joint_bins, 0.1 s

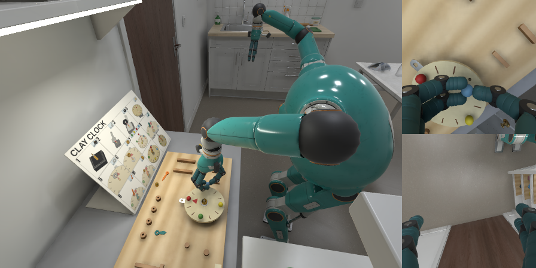R joints 7 107 47 96 -70 114 112, 386 -471 263, 0 0 -100, 0 100 0, 126, tips 0 -75 146, 12 74 147, -12 74 147. L joints 41 123 -27 129 -77 62 -93, 367 408 65, 5 7 -100, -64 -76 -9, 5, tips 0 12 129, 12 -10 130, -12 -10 131. Torso joints 384. Base. Camera 208 841 645, 30 -73 -61, -93 -36 -3

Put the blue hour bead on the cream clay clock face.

128 128 128 128 128 128 128 255 128 128 128 128 128 128 128 128 128 125 124 129 128 124 128 130 0 128 128 128 128 128 128 128 128 128 128 128 128 128
